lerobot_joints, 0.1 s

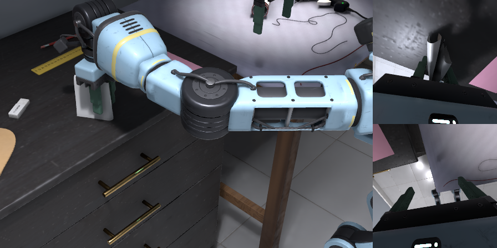R joints 133 3 -76 83 -85 105 -99, 497 44 159, 0 0 -100, 0 -100 0, 110. L joints 123 51 -74 60 82 -100 -158, 625 482 71, -1 0 -100, 24 -97 0, 36. Torso joints 251. Camera -150 1082 780, 52 -59 -62, -74 -68 2
{"right_j1.pos": 133.4, "right_j2.pos": 3.5, "right_j3.pos": -76.0, "right_j4.pos": 82.9, "right_j5.pos": -84.6, "right_j6.pos": 105.1, "right_j7.pos": -98.9, "right_grip.pos": 100, "left_j1.pos": 122.7, "left_j2.pos": 51.2, "left_j3.pos": -74.1, "left_j4.pos": 59.7, "left_j5.pos": 81.7, "left_j6.pos": -100.2, "left_j7.pos": -158.3, "left_grip.pos": 33, "t1.pos": 250.5}

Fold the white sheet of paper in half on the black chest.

{"right_j1.pos": 133.4, "right_j2.pos": 3.5, "right_j3.pos": -76.0, "right_j4.pos": 82.9, "right_j5.pos": -84.6, "right_j6.pos": 105.1, "right_j7.pos": -98.9, "right_grip.pos": 100, "left_j1.pos": 122.8, "left_j2.pos": 51.1, "left_j3.pos": -74.1, "left_j4.pos": 59.7, "left_j5.pos": 81.7, "left_j6.pos": -100.3, "left_j7.pos": -158.2, "left_grip.pos": 49, "t1.pos": 250.5}
